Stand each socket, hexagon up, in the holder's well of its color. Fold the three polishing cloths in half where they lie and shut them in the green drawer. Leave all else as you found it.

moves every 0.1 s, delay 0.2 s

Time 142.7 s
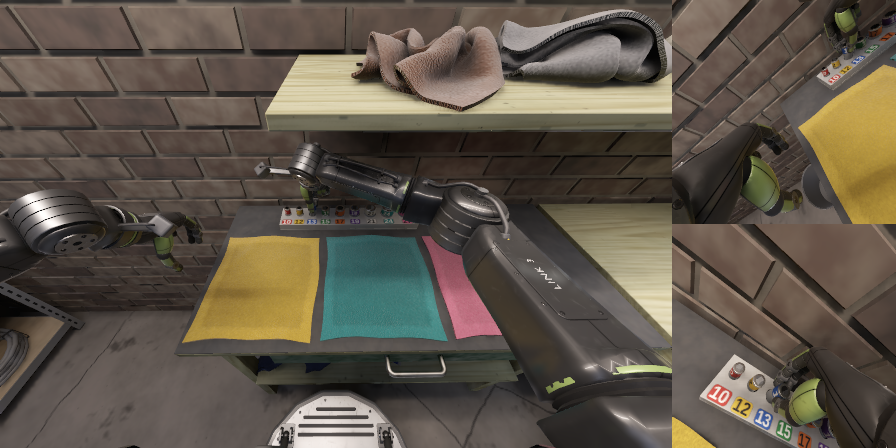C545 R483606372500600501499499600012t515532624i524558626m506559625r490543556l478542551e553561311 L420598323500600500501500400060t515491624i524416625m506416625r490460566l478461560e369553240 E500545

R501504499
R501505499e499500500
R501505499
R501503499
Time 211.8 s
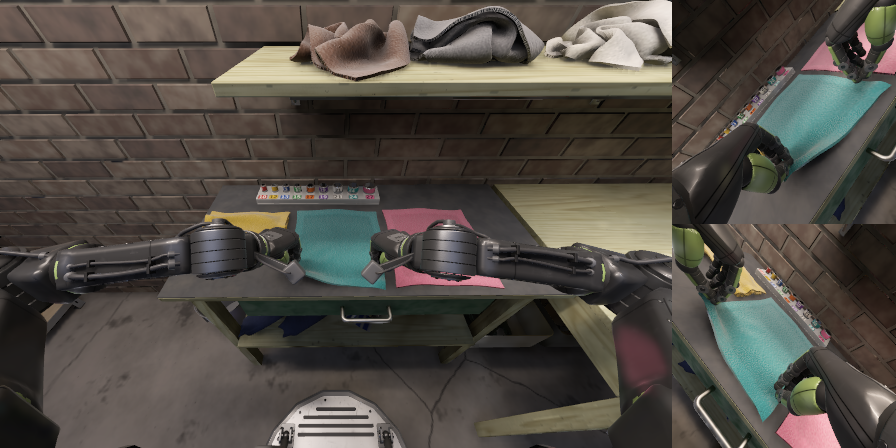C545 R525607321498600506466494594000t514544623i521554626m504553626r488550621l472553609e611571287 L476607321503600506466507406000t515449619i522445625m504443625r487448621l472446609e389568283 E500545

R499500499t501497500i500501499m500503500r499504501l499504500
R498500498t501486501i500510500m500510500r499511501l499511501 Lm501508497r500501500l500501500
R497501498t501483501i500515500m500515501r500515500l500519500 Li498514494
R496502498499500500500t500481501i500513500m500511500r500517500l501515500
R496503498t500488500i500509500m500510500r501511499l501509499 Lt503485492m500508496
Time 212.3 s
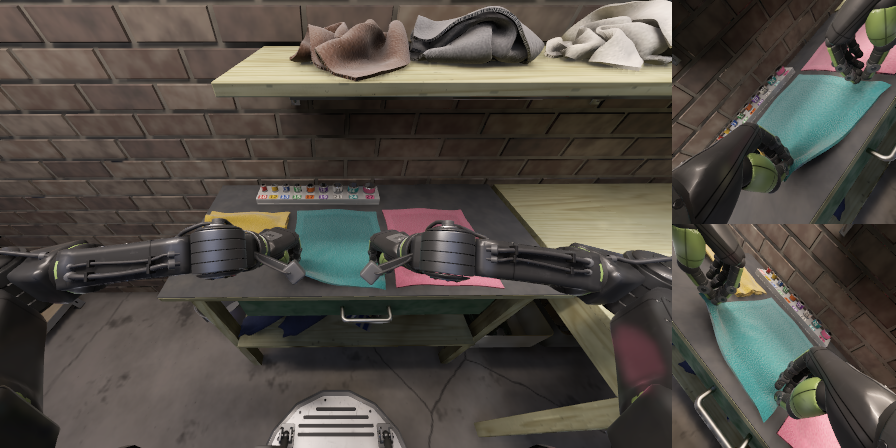C545 R525608320498600506466494594006t515538624i521559626m504558625r487558622l471560610e611571287 L476607321503600506466507406000t515449619i522445625m504443625r487448621l472446609e389568283 E500545

R497503498r500506500l501504499
R499503498i500503500
R500504499
R500505499
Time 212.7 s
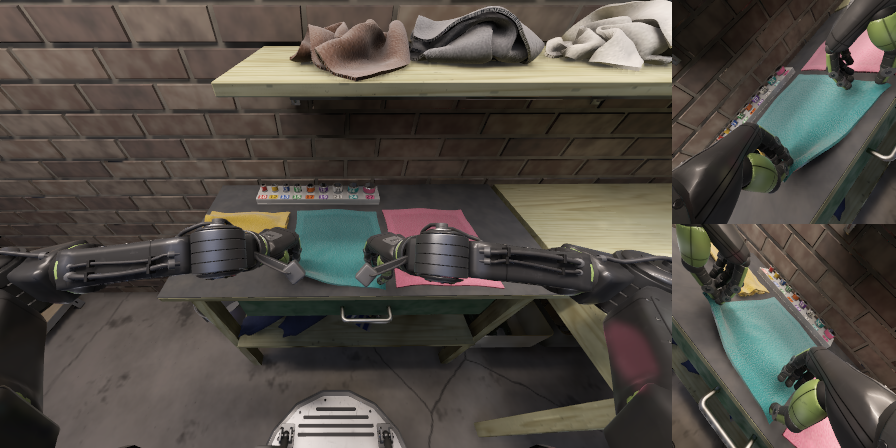C545 R523610320498600505466495594033t515523624i521571626m504571625r487571622l473573609e610573288 L476607321503600506466507406000t515449620i522445625m504444625r487449621l472447609e389568283 E500545

R500505499
R500504499
R500504499
R501503499
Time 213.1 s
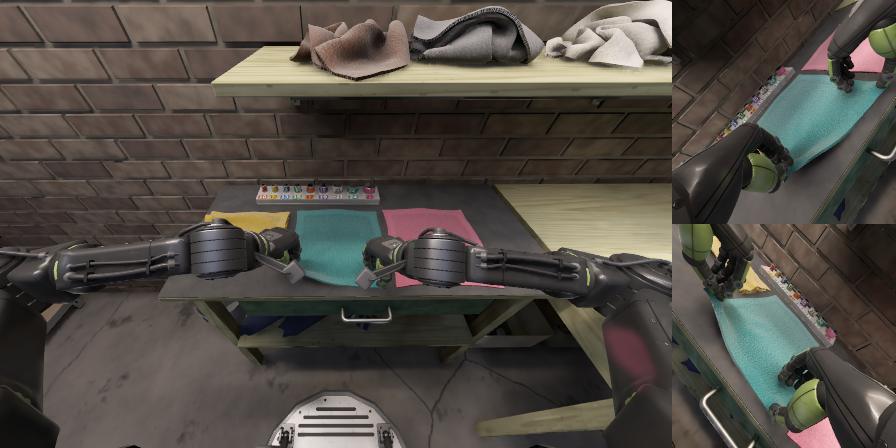C545 R523612320498600505466495594034t515522624i521571626m504571625r487572622l473573609e610574287 L476607321503600506466507406000t515449620i522445625m504444625r487449621l472447609e389568283 E500545

R501503499
hold
hold
R500499500
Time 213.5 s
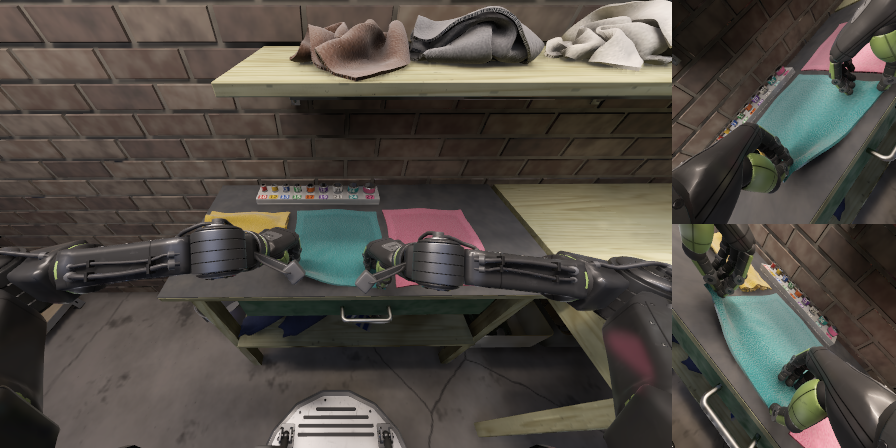C545 R524613320498600505466495594034t515522624i521571626m504571625r487572622l473573609e610575287 L476607321503600506466507406000t515449620i522445625m504444625r487449621l472447609e389568283 E500545

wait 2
R500500499
R500502499
R500503499
R500502499
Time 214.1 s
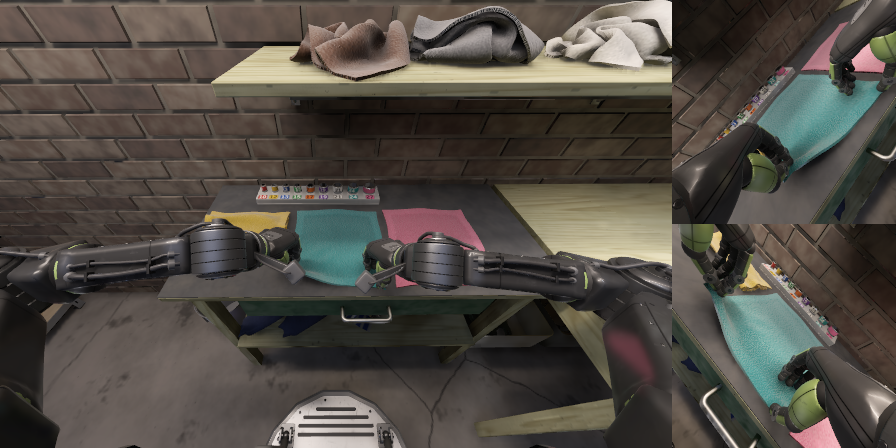C545 R524614320498600505466495594034t515522624i521571626m504571625r487572622l473573609e610575287 L476607321503600506466507406000t515449620i522445625m504444625r487449621l472447609e389568283 E500545

R500502499
hold
R500502499
hold
Rm500501500
Ri500499500m501500500r500497500l500497500
Rt501505500i500497500m500498500r500494500l500494500
Rt501510499i500494499m500497500
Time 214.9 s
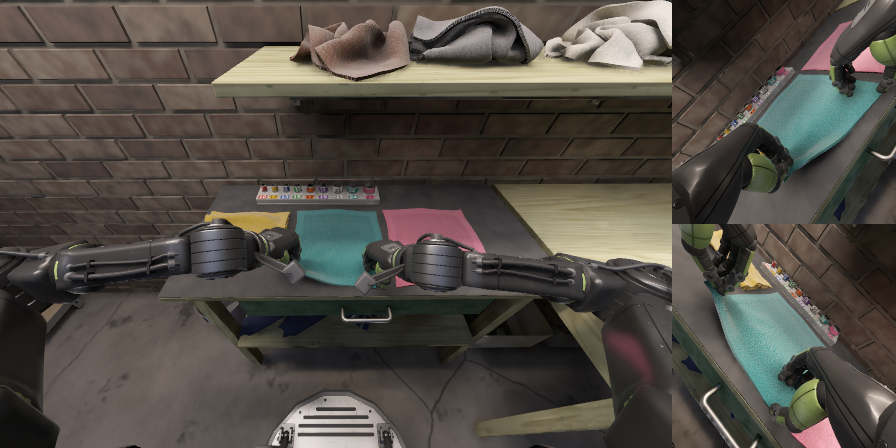C545 R524615320498600505466495594034t515523624i521571626m504571625r487572622l473573609e610576287 L476607321503600506466507406000t515449620i522445625m504444625r487449621l472447609e389568283 E500545

Rt501514497i500492498m500496499
R500502500t502516496i499492498m500495498r500497500l500497500
Rt502515496m500495498
Rt501508498m500496499r500497500l500497500
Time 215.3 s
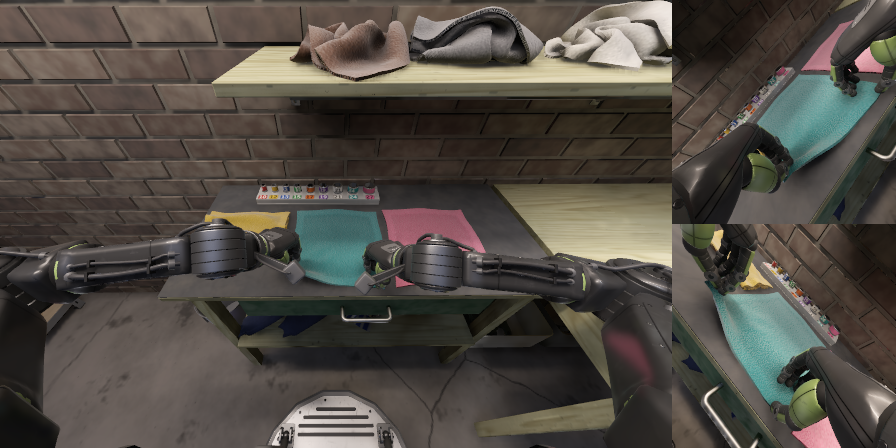C545 R524615320498600505466495594023t515529623i521565624m504569625r487566622l473568609e610576287 L476607321503600506466507406000t515449620i522445625m504444625r487449621l472447609e389568283 E500545

R500501499t500502500i500499500
Rt499498501m500497500r500498500l500498500
R501502498t499495502i501501501r500498500
Rt499494502i500502501l500498500
Rt499493502m500498500r500498500
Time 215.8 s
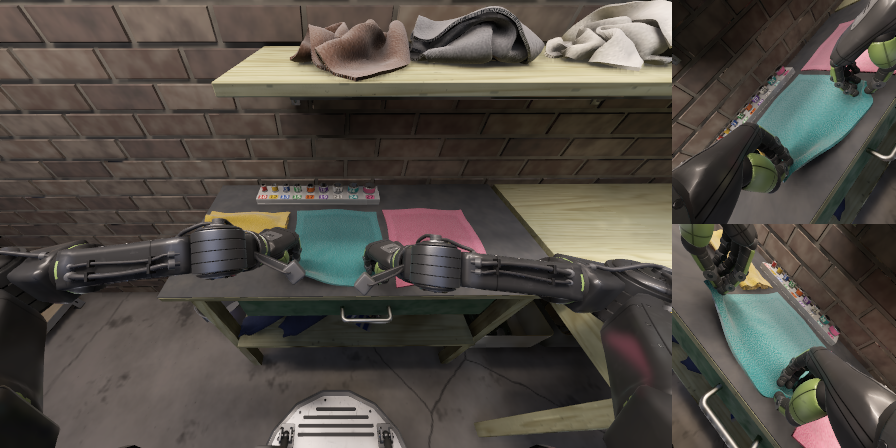C545 R523615320498600506466494594012t516537622i521561624m504566624r487561622l472563609e610576286 L476607321503600506466507406000t515449620i522445625m504444625r487449621l472447609e389568283 E500545

Rt499496502i500502501
R501503498t500498501
Rt500501500i501500500m500497500
Rt500506498i500497499m500495499r500499500l500499500
R500502499t501511496i500494498m500493499
Rt502519492i499490497m500491498
R501502498t502518493i500490497m500491498
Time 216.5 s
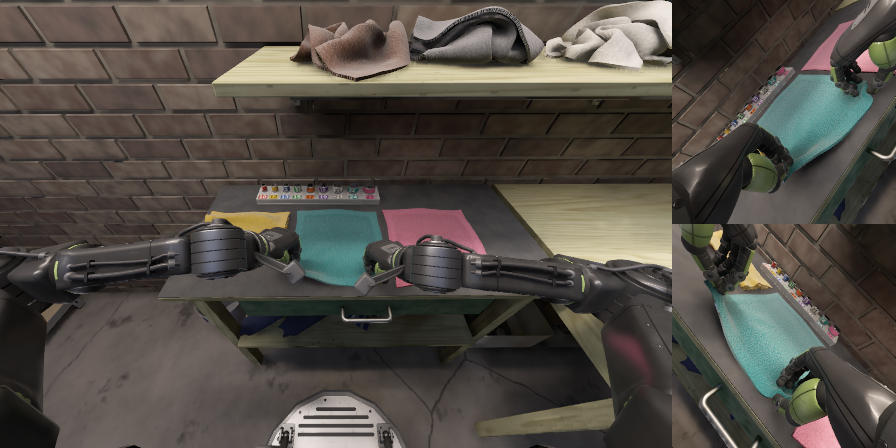C545 R523615320498600506466494594011t516537622i521560624m504566625r487560622l472562609e610576286 L476607321503600506466507406000t515449620i522445625m504444625r487449621l472447609e390568283 E500545

R501503497t502517493i500490497m501491498r500499500l500499500
Ri500489496m501493498r500498500l500498500
Rt502517493i499487496m500493498r500497500l500497500
Rt502517492m500493498
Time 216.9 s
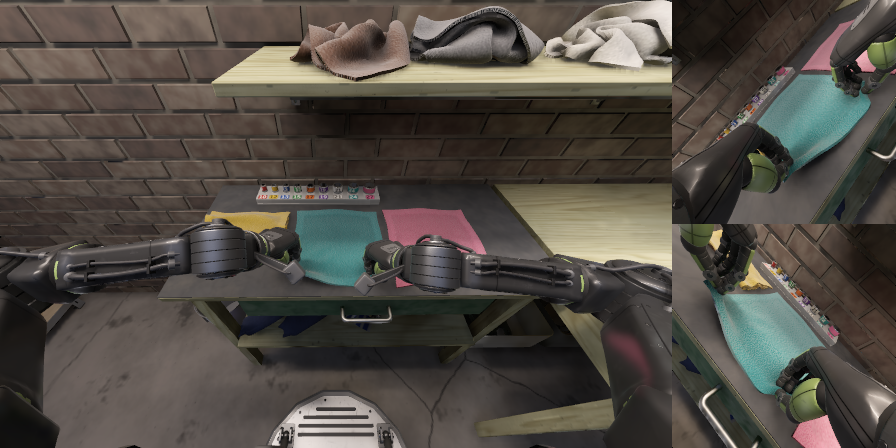C545 R523615320498600506466494594002t516543621i521559624m504561624r487559622l472561609e610576286 L476607321503600506466507406000t515449620i522445625m504444625r487449621l472447609e389568283 E500545

R500502498
Rt502518492i499485495m500494499r500498500l500498500
hold
R501502498t502519491i499485495m500494498r500498500l500498500
Rt502520491i499484495r500497499l500498500
Ri500484494m501494497
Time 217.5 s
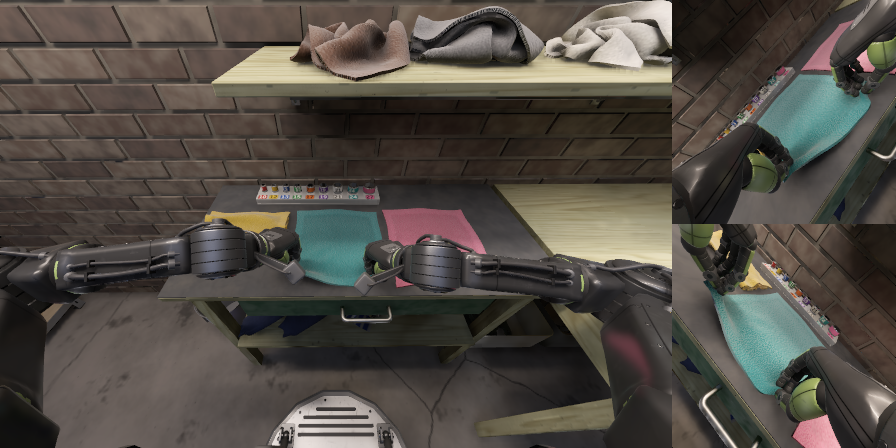C545 R523615320498600506466494594000t516543621i521559625m504557624r487556622l472557609e610576287 L476607321503600506466507406000t515449620i522445625m504444625r487449621l472447609e389568283 E500545

Ri500483494
Rt503521490m501493498r500498500l500499500
hold
Rl500499500
Rt502522490i498483493m500493497r500498500l501499500
R500500498 L500498500
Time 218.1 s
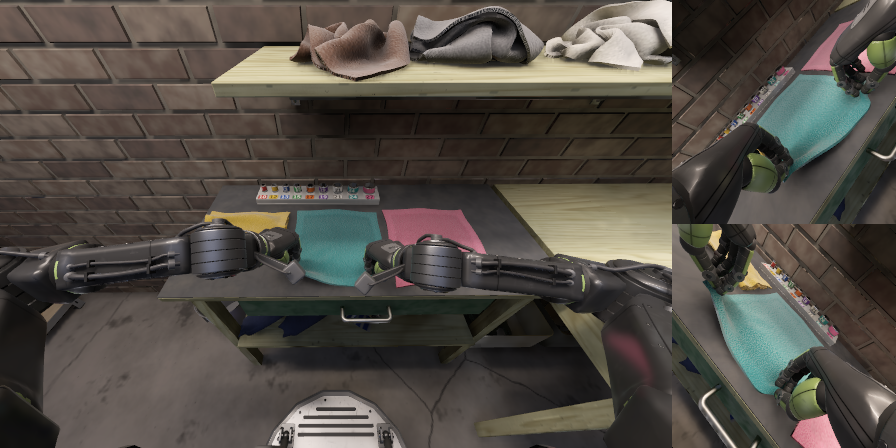C545 R524615320498600506466494594000t516543622i522559625m505556625r487553622l472554609e610576286 L476607321503600506466507406000t515449620i522445625m504444625r487449621l472447609e389568283 E500545

R500497498l500499500 L500497501499500501500
R501493499499499499500i499482493 L501497502
R501490500m500493497 L501496502499500500500
R501489502 L500496502499500500500
R501488503t503522489m500492497l500499500 L500495502
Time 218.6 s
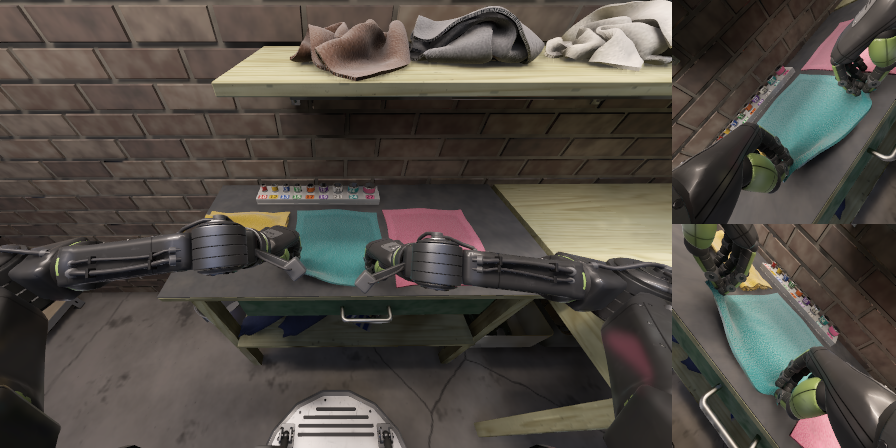C545 R524614320498600505465495594000t516543622i522559626m504556625r487552622l472553609e610575287 L476607322502600505466506406000t515449620i522445625m504444625r487449621l472447609e390567284 E500545

R501488504499500500500r500499500 L500495503
R501489505i497488495 L500495503
R501489505i497487495 L500495503499500500500
R501490505 L500496503
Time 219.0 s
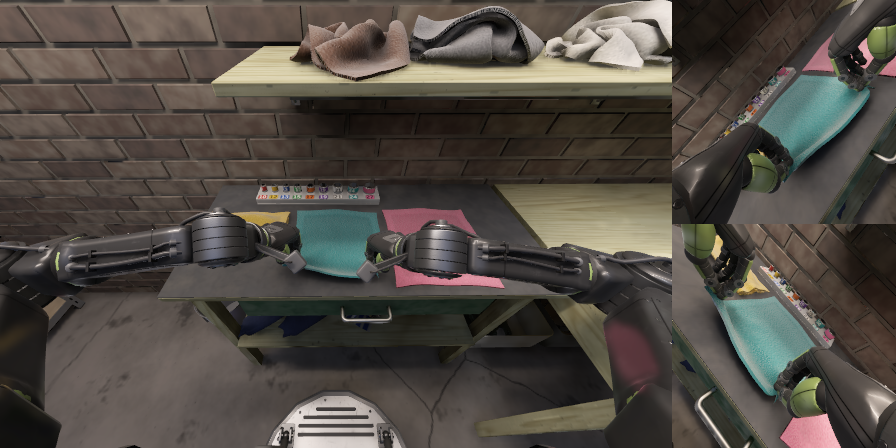C545 R524609322499600504465496594000t515549620i523553624m503556626r487551622l472553609e610572288 L476605323502600504466505406000t515449620i522445625m504444625r487449621l472447609e390566284 E500545

R500491505r500499500l501499500 L500496502
R500493503499500499500t504517492i499485494m501491496 L500496501500500501500
R500495501
R500498500500500500500 L500499500
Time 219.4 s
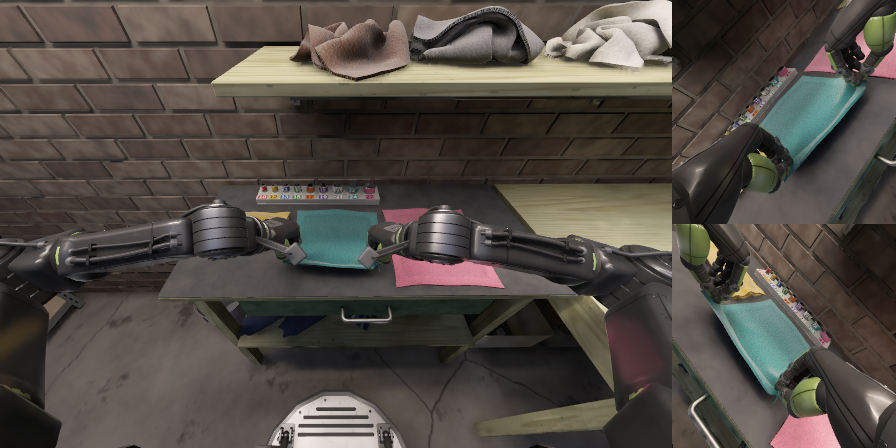C545 R524605324499600503465497594000t514549620i521554625m503556626r487550622l472552609e609570289 L476603324502600503466504406000t514449620i521445625m504444625r487449621l472447609e391565285 E500545

Rt504518491i499485493m502490495r500499500l500499500
hold
hold
hold
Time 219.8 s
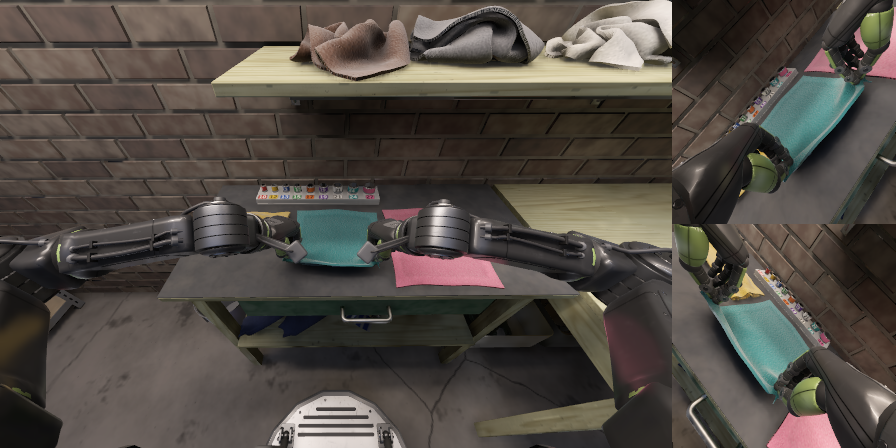C545 R524604325499600503465497594000t515549621i523553625m504556626r487549622l473551609e609570289 L476603325501600503466503406000t514449620i521445625m504444625r487449621l472447609e391565285 E500545

hold
R501495503 L500496504499500500500
R502491508499500500500 L500492508
R502489510 L500490510499500500500
R502489510499501500500 L501490511498500501500
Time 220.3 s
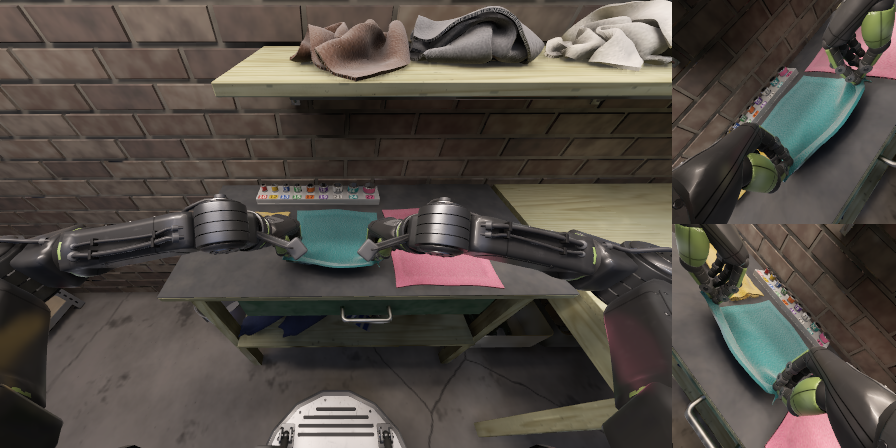C545 R525603326499600502465497594000t515550621i524552625m505556626r487548622l473550609e609569289 L476602326501600502466502406000t514449620i521445625m504444625r487449621l472447609e391565286 E500545

R502489511 L501491512
R502490512499500500500 L500491512
R501491513 L500491513
R500492514 L500492515
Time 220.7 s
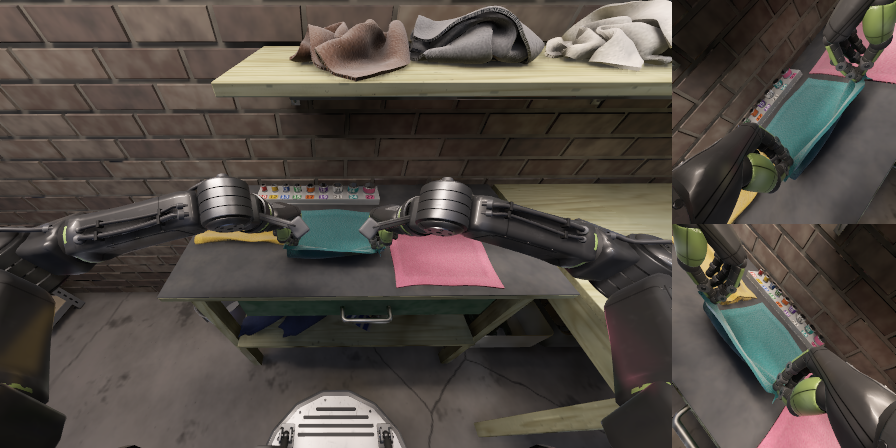C545 R525599331499600501466499594000t515550621i524552625m505556626r487548622l473550609e608567291 L476599331500600500466500406000t514449620i521445625m504444625r487449621l472447609e393563288 E500545

R500492516 L500493516
R500492517e495494505 L500493517
R500494518e495494505 L500494518
R500496519 L500496519
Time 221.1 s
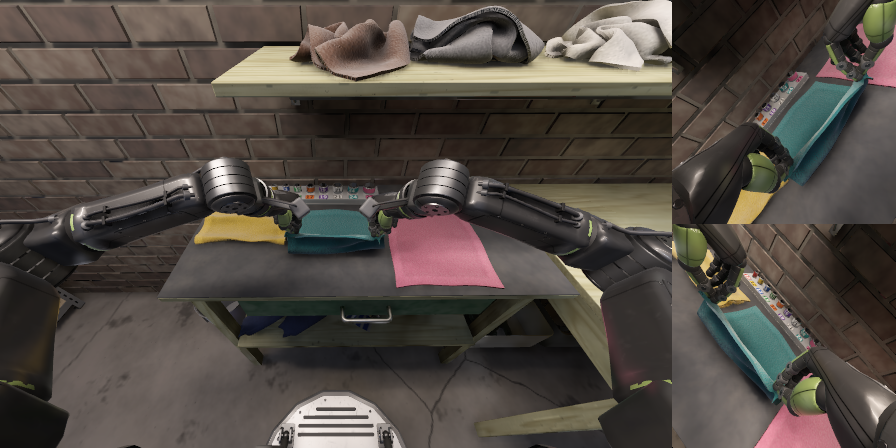C545 R525596338500600500465500594000t515550621i524552625m505556626r487548622l473550609e607565292 L476596338500600500466500406000t514449620i521445625m504444625r487449621l472447609e395561290 E500545

R500497520 L500497520
R500497521 L500498520
R501500521 L500501520
R501503520 L500503520e508499506
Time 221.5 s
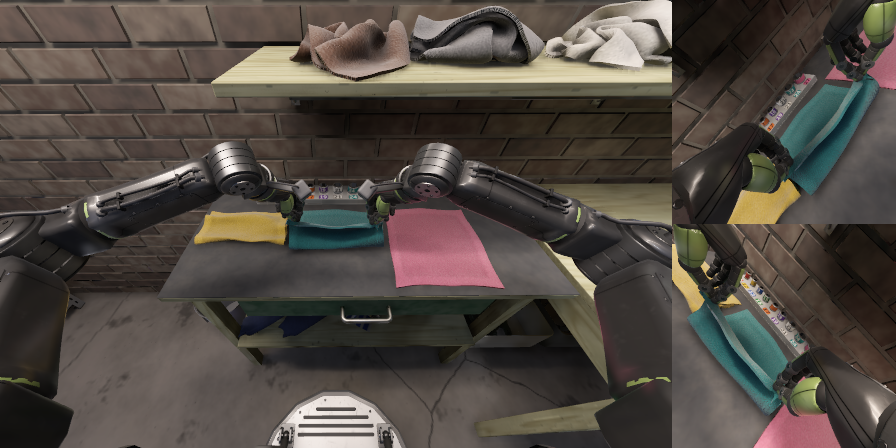C545 R525594347500600500465500594000t515550621i524552625m505556626r487548622l473550609e604564294 L476594347500600500466500406000t514449620i521445625m504444625r487449621l472447609e397561292 E500545

R500505520 L500505520e508499506
R500506520 L500505519
R500507518 L500507518
R500510516 L500510516
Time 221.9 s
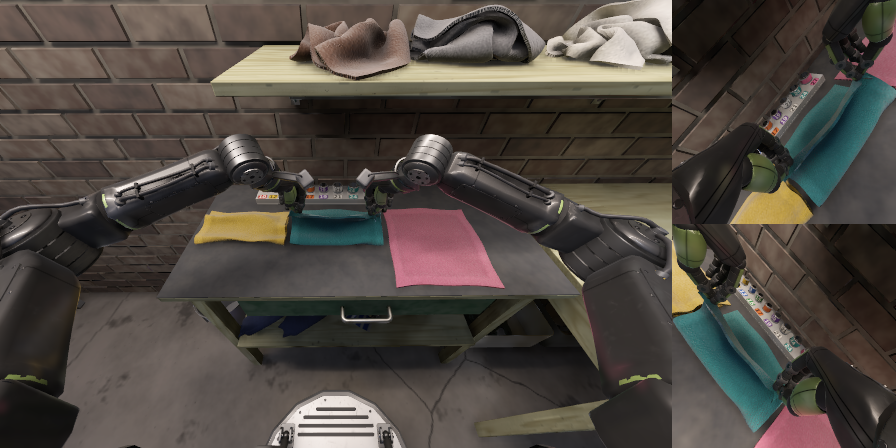C545 R525596356500600500465500594000t515550621i524552625m505556626r487548622l473550609e601564297 L476596356500600500466500406000t514449620i521445625m504444625r487449621l472447609e401560294 E500545

R500511515 L500511515
R500511515 L500511514
R500510514 L500510513
R500510512 L500510512
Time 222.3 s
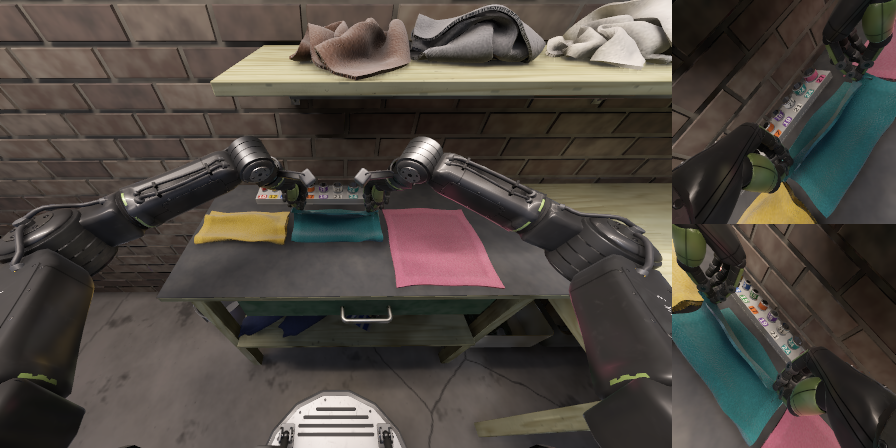C545 R525601363500600500465500594000t515550621i524552625m505556626r487548622l473550609e598566298 L476601364500600500466500406000t514449620i521445625m504444625r487449621l472447609e404562296 E500545

R500510510 L500511510
R500511509e495502502 L500511509
R500511509 L500510508
R500510508 L500509508
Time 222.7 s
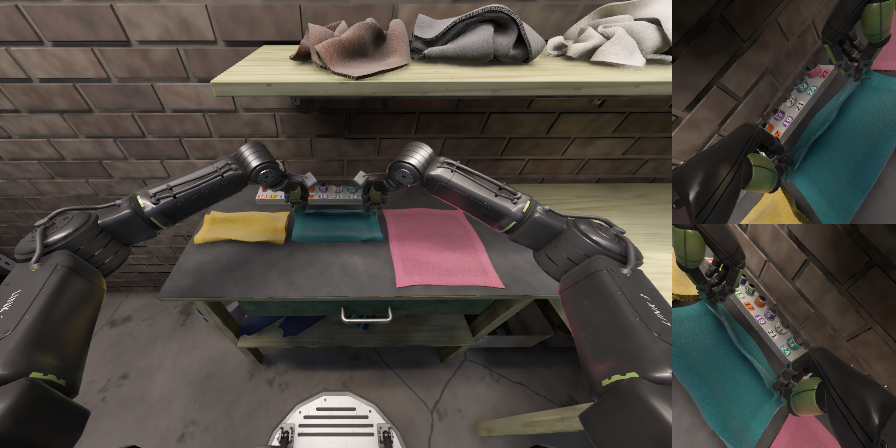C545 R525606369500600500465500594000t515550621i524552625m505556626r487548622l473550609e595568299 L476606369500600500466500406000t514449620i521445625m504444625r487449621l472447609e406565297 E500545

R500510506 L500510507
R501509505 L500509505
R501506503 L500506502
hold
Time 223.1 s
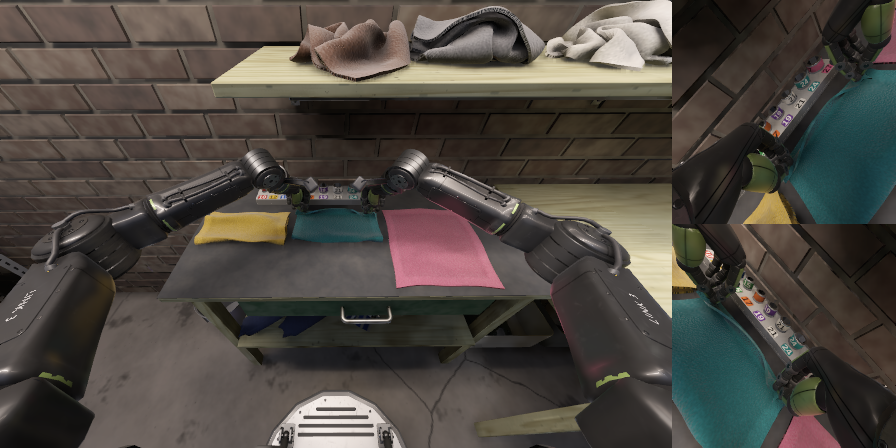C545 R525612373500600500465500594000t515550621i524552625m505556626r487548622l473550609e593570300 L476612373500600500466500406000t514449620i521445625m504444625r487449621l472447609e409568298 E500545

Ri496487494
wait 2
R500497499t502508495i498492496m500495496r500505500l499504501 L500498500t503494497i499508497m501503498r500496501l500496500
R500496499t501490502i499505500m500504498r500509500l499512501 L500497500t501511503i500496500m500495500r500492500l499489500
Rt500478504i499512501m500510499r499521502l499515501 L500497499t500523505i500489501m500490500r500488500l500486500
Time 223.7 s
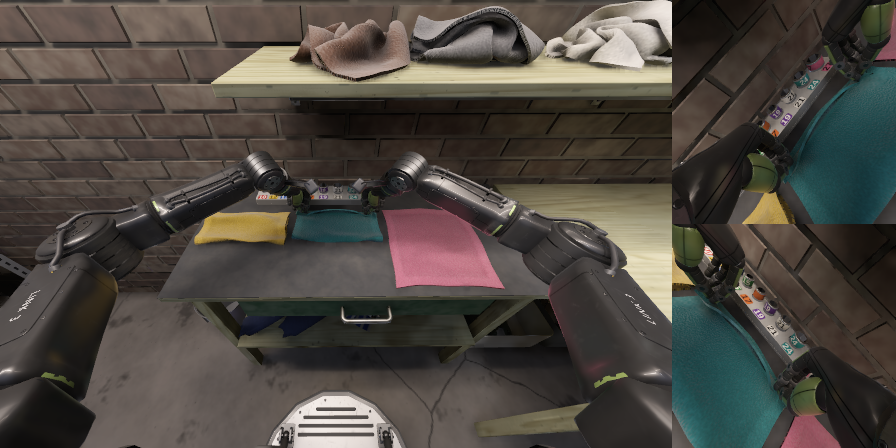C545 R525612373500600500465500594000t515550621i522553625m505556626r487548622l473550609e593571300 L476612373500600500466500406000t514449619i521445625m504444625r487449621l472447609e409568298 E500545

Rt501476504i499513501m500511500r500515500l501514500 Lt500525505i500488501m500489501l500491500
Rt500484502 L500498499i499491501r500491500l501493500
Rm500503500l501505499 Lt500507501m500497500r500494500
Rt500499500 Lt500501500
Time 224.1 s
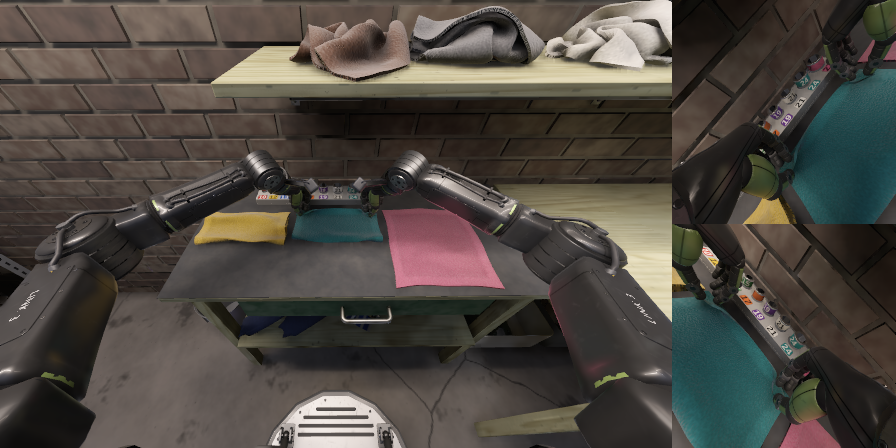C545 R525612373500600500465500594016t515532624i521563626m504565625r487566623l472565610e593570300 L476612373500600500466500406017t515467624i522436625m504435625r487438622l472434609e409568298 E500545

R500498500t500495500i500506500m500505500r500505500l500506500 L500497500t500505500i500495500m500495500r500493500l500494500
R500495502 L500495501l500494500
R500491503l500504500 L500492503t500504500r500496500
R500489505 L500489505
